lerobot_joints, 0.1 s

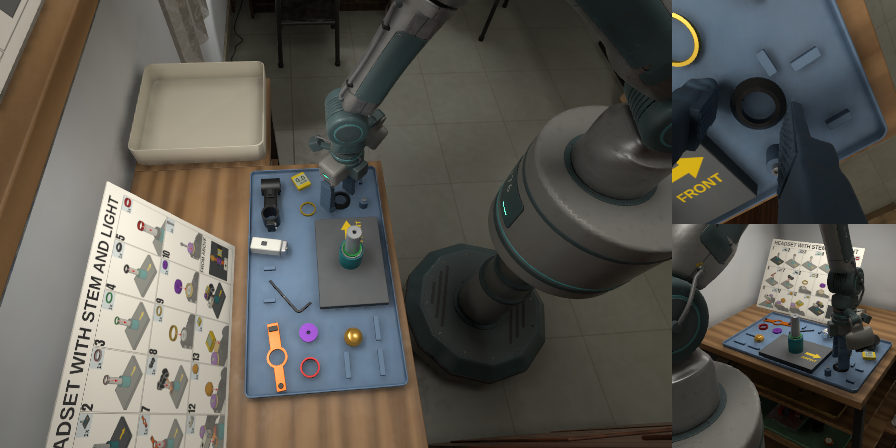R joints -9 48 109 -8 26 -132, 526 59 31, -4 -7 -100, -53 -84 8, 52. Torso joints 263. Camera 464 571 801, 8 -48 -88, -98 -22 3
{"j1.pos": -8.5, "j2.pos": 48.1, "j3.pos": 109.3, "j4.pos": -8.3, "j5.pos": 25.7, "j6.pos": -131.9, "grip.pos": 57, "t1.pos": 263.2}

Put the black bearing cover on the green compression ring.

{"j1.pos": -8.2, "j2.pos": 48.0, "j3.pos": 109.5, "j4.pos": -9.4, "j5.pos": 25.2, "j6.pos": -136.7, "grip.pos": 57, "t1.pos": 263.2}
